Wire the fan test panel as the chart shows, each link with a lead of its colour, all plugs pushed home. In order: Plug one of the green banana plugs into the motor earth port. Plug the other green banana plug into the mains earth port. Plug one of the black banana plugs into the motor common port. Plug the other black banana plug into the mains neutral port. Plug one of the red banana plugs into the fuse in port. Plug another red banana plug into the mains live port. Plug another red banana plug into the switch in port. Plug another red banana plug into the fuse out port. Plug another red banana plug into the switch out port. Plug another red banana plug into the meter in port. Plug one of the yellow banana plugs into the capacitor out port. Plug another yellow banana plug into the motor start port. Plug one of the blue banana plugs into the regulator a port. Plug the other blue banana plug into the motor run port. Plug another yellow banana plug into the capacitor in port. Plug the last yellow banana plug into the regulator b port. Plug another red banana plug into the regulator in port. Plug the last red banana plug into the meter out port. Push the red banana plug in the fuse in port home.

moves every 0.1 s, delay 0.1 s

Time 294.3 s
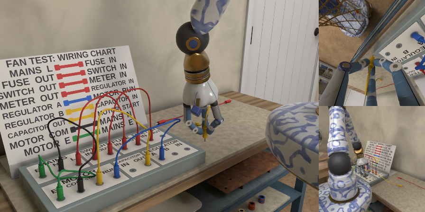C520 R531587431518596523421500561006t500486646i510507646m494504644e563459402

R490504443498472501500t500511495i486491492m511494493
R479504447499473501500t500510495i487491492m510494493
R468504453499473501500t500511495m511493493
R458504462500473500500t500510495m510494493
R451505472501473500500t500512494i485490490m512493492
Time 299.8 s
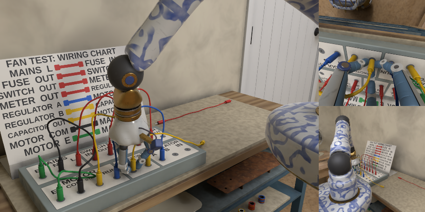C520 R483602415499598520404505473015t500483646i510509644m485508646e540482407

Rt500494501i514502503m498502500
R501500499499500500500i515501504
R502493498494500500500i515501504
R503485498489500499500t500504498i503499501m505497498
R502480499486500499500t500513495i486494494m514492493
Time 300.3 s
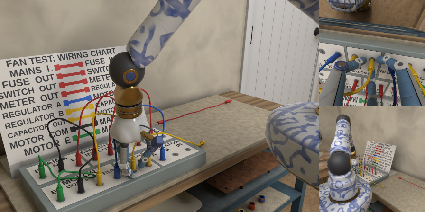C520 R484600415499599515404503473028t500477647i523510647m484510646e541481408

R502479499486500499500t500520490i472487485m523487485
R501486499491500500500t500498502i501503502m494503503
Rt500494504i507505505m493504505
Ri507504504
Rt500502499i498499499m503499499
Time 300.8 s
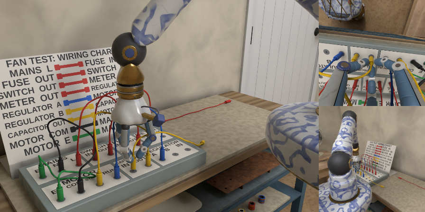C520 R484594414499600501404500473016t500483646i515509646m488507645e544476419

Rt500508496i490494495m510495495
Rt500504501i497499501m502499501
Ri500500503m499500503
Rt500494502i501500503m494503503
Ri497498501
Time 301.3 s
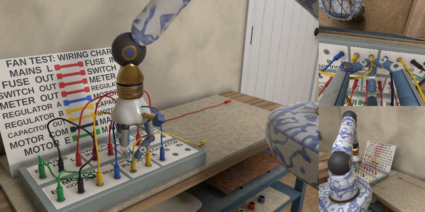C520 R484594414500600500404500473010t500486647i512507647m490506646e544476420

Rt500496500i495497500
Ri495497500
Ri495497500
Ri495497500
Rt500506497i492496495m508496496
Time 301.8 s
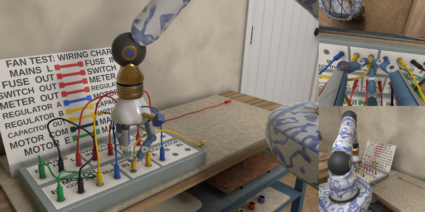C520 R484594414500600500404500473010t500482647i506503647m487507647e544476420

Rt500507498i493496495
Rm507496497
Rt500503499
Rt500504498i495497496m506496497
Rt500505498i494496496m507496496
Rt500506498i493496496m508495496
Rt500506497i492496495m509494495
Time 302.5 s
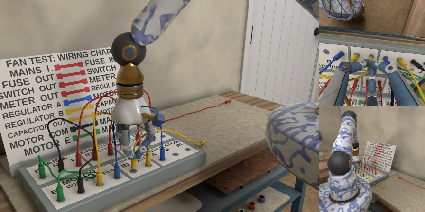C520 R484594414499600500404500473001t500487645i502501644m491505645e544476420

Rt500507497i491495494m511494494
R500501500t500508496i490494493m512493493
R501504500t500508496i489494493m513492492
R501507500t500509495i488493491m514492491
R501510501t500509495i488494491m515491490
